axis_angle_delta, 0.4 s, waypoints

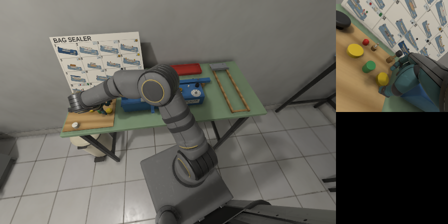R 482 249 819, 0 0 -100, 88 -47 0, 32, tips 13 9 104, 13 69 105, 5 37 62. Base. Head -25 57. Camera 3 130 1374, 49 -23 -84, -42 -91 0

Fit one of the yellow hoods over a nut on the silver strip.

position: 0.0 0.0 -1.9; gripper: 2.0; thumb: 0.0 0.8 0.0; index: 0.0 -0.8 0.0; middle: 0.0 0.0 0.0
base: 0.0 0.0 0.0
